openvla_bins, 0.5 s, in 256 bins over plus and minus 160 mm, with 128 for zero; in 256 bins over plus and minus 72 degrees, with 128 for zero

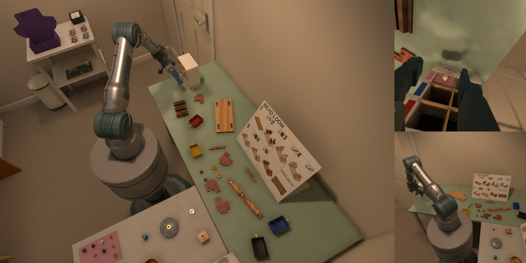R -140 -382 1581, 41 42 81, -40 -71 57, 73. Base. Camera 1164, -10 -56 -82

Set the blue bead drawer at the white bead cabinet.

150 168 43 116 131 140 207 128 128 128
